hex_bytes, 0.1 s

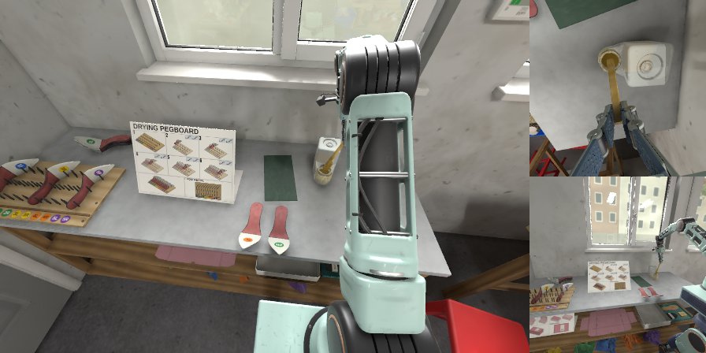R 304 514 636, 26 97 0, 4 -1 100, 13. Base. Head 6 49. Camera 756, 0 75 66, 100 0 0

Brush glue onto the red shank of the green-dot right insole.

8058007F38007F5801EF0800800800800800
